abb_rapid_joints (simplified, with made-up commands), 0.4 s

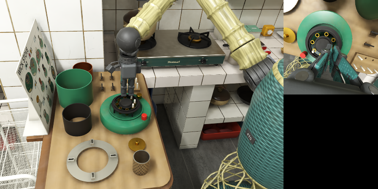R joints 144 46 42 116 -59 -73 50, 637 -247 130, 0 1 -100, 0 -100 -1, 5. Torso joints 500. Camera 756 587 800, -16 -76 -63, -98 16 6
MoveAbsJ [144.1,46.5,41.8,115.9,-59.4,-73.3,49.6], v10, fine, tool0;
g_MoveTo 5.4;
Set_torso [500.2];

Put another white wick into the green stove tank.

MoveAbsJ [143.6,46.4,41.2,116.4,-60.1,-72.3,50.0], v30, fine, tool0;
g_MoveTo 0.0;
